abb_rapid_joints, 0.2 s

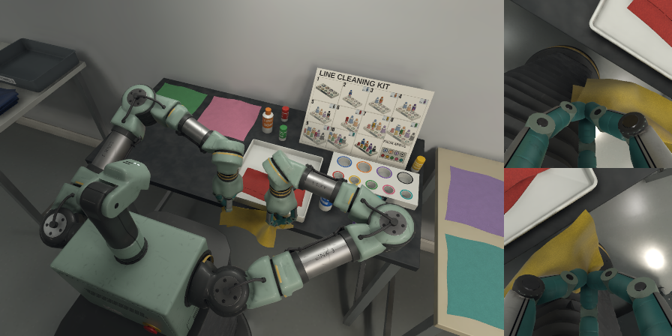R joints 112 55 -95 136 -112 115 13, 337 -249 99, 0 -7 -100, -87 -49 4, 0, tips 0 -9 145, 5 4 143, -6 5 143. L joints 113 0 -96 108 -100 98 45, 341 -71 97, 1 7 -100, 86 -50 -3, 1, tips 0 3 147, 5 -6 148, -12 -8 146. Torso joints 240. Base. Camera -173 -342 946, 61 22 -76, 35 -94 0
T_ROB_R: MoveAbsJ [111.6,55.1,-95.5,136.1,-111.7,115.1,12.8], vmax, fine, tool0;
T_ROB_R: g_MoveTo 0.0;
T_ROB_R: Set_thumb [0.0,-9.2,144.5];
T_ROB_R: Set_index [4.8,4.1,143.4];
T_ROB_R: Set_middle [-6.3,4.9,143.0];
T_ROB_L: MoveAbsJ [112.6,-0.2,-95.9,108.2,-99.5,98.4,44.7], vmax, fine, tool0;
T_ROB_L: g_MoveTo 0.6;
T_ROB_L: Set_thumb [0.0,2.8,147.0];
T_ROB_L: Set_index [4.6,-6.1,148.3];
T_ROB_L: Set_middle [-12.0,-8.2,146.1];
Set_torso [240.4];
Set_base [0.0,0.0,0.0];

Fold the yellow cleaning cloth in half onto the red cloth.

T_ROB_R: MoveAbsJ [110.6,55.8,-95.1,138.8,-111.9,114.4,15.2], vmax, fine, tool0;
T_ROB_R: g_MoveTo 0.3;
T_ROB_R: Set_thumb [0.0,1.6,138.5];
T_ROB_R: Set_index [-7.1,-4.5,134.6];
T_ROB_R: Set_middle [4.7,-2.7,135.4];
T_ROB_L: MoveAbsJ [111.8,-0.7,-95.7,110.4,-100.2,97.7,47.7], vmax, fine, tool0;
T_ROB_L: g_MoveTo 10.1;
T_ROB_L: Set_thumb [0.0,-13.7,137.0];
T_ROB_L: Set_index [-17.0,10.2,131.4];
T_ROB_L: Set_middle [5.2,2.6,135.2];
